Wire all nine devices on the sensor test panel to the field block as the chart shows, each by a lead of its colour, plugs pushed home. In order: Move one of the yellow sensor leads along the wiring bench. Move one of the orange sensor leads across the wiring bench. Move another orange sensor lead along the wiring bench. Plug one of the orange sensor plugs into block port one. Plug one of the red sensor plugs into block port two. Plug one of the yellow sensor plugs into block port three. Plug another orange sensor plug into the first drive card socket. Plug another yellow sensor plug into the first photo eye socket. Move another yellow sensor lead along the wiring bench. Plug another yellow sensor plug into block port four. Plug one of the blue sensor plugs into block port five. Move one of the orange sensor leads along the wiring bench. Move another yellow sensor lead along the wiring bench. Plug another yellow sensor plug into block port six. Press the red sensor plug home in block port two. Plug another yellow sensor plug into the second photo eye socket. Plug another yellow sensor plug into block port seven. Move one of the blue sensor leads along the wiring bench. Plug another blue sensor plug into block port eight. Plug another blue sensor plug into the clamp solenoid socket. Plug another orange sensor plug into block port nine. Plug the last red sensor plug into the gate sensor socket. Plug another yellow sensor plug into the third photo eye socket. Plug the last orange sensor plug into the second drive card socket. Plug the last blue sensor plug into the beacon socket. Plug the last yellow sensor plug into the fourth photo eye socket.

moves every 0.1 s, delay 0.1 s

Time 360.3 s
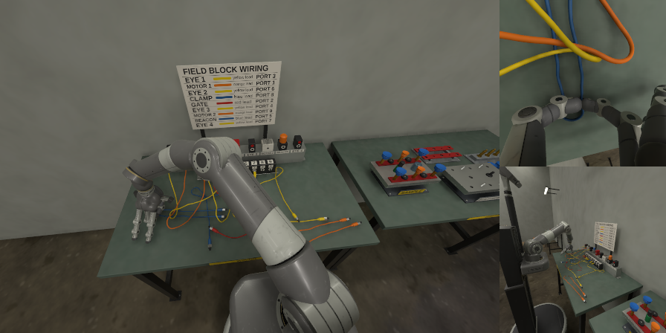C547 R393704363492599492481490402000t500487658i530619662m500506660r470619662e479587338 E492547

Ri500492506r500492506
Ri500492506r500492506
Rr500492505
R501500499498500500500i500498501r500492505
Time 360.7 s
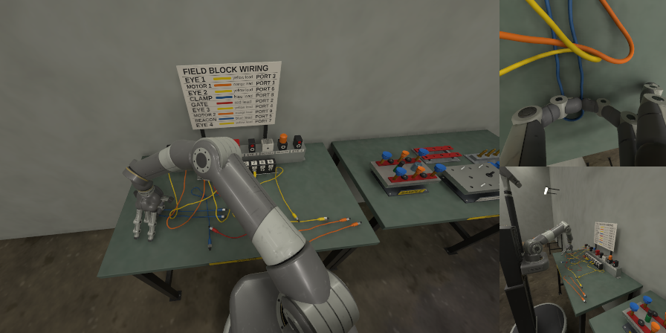C547 R393704363492599492481490402000t500487658i530609670m500506660r470611668e479587338 E492547

R501497499496500501500r500492505
R501491500493500501500r500492505
R500485501491500501500t500516490i500497502r500493504
R500486500492500502500i500495503r500496502
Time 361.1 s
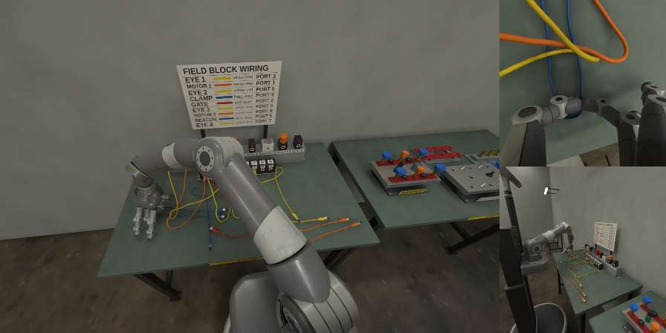C547 R393700362491598482481481404000t500487659i530607670m500506661r470601674e481589340 E492547

R500490500495500501500
R500495500497500500500i500498501r500498500
Ri500498501m500476482r500498501
R500500500r500497501
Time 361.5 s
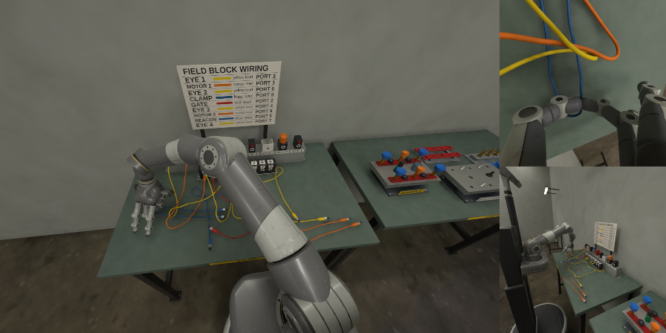C547 R393698362490597477482476405000t500487659i530603673m500506661r470597675e483589342 E492547

Ri500498501r500497501
hold
Ri500498501
hold
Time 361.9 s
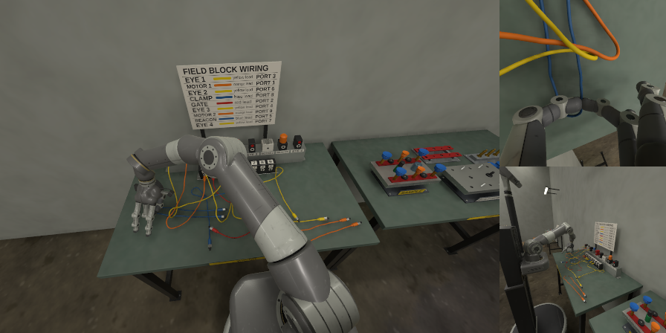C547 R393698362490597477482476405000t500487659i530601674m500506661r470594676e482589342 E492547

hold
Ri500498500
R499499498
R496497494i500498501
R492494489500499500500i500496502
